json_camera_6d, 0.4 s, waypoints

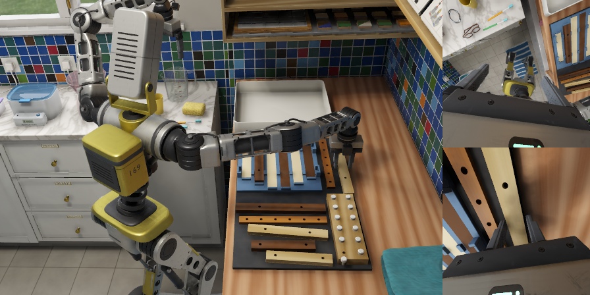R 448 64 1704, 5 80 60, 100 -2 -7, 41. L -188 -341 1641, 6 80 60, 78 34 -52, 110. Base. Camera 1132, -6 -80 -60
{"right": {"position": [0.448, 0.064, 1.704], "rotation": [0.046, -0.602, 0.797, 0.997, -0.016, -0.070], "gripper": 0.041}, "left": {"position": [-0.188, -0.341, 1.641], "rotation": [0.618, -0.501, 0.606, 0.784, 0.337, -0.521], "gripper": 0.110}, "base": [0.000, 0.000, 0.000]}

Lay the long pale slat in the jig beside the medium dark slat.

{"right": {"position": [0.448, 0.064, 1.703], "rotation": [0.054, -0.601, 0.797, 0.997, -0.014, -0.078], "gripper": 0.001}, "left": {"position": [-0.187, -0.341, 1.641], "rotation": [0.618, -0.501, 0.606, 0.784, 0.337, -0.521], "gripper": 0.110}, "base": [0.000, 0.000, 0.000]}
